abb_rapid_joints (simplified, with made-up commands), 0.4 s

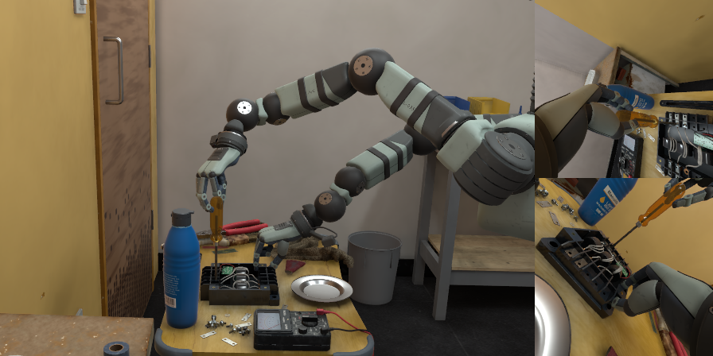R joints 88 -19 61 61 18 21 -59, 523 265 31, 22 22 -95, 64 70 31, 7, tips 13 25 104, 13 51 106, 6 38 53, -9 36 46. L joints 124 -7 -17 68 42 -56 47, 552 390 196, -18 4 -98, 2 -100 -4, 16, tips 12 -24 104, 20 -50 105, 6 -56 105, -9 -36 47. Torso joints 549. Camera -259 1230 566, 61 -75 -26, -77 -63 3
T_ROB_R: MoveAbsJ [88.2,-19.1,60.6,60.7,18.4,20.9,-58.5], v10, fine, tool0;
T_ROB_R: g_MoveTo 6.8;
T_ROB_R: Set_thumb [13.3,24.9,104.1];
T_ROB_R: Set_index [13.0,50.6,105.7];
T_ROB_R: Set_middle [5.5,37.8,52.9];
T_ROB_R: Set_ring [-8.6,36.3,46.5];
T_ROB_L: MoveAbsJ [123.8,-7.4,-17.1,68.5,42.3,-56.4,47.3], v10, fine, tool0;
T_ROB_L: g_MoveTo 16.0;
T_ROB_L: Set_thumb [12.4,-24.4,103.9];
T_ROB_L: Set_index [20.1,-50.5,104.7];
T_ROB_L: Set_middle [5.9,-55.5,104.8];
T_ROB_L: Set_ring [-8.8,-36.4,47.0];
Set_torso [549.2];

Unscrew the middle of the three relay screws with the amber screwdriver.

T_ROB_R: MoveAbsJ [87.9,-19.2,60.4,60.4,18.1,21.0,-58.6], v10, fine, tool0;
T_ROB_R: g_MoveTo 0.0;
T_ROB_R: Set_thumb [16.8,44.9,97.0];
T_ROB_R: Set_index [17.9,26.2,94.0];
T_ROB_R: Set_middle [5.5,37.8,52.7];
T_ROB_R: Set_ring [-8.6,36.3,46.4];
T_ROB_L: MoveAbsJ [103.5,-4.7,-40.2,35.6,41.1,-98.6,62.9], v400, fine, tool0;
T_ROB_L: g_MoveTo 0.8;
T_ROB_L: Set_thumb [13.5,-42.1,97.8];
T_ROB_L: Set_index [19.3,-47.3,103.7];
T_ROB_L: Set_middle [4.3,-42.3,99.6];
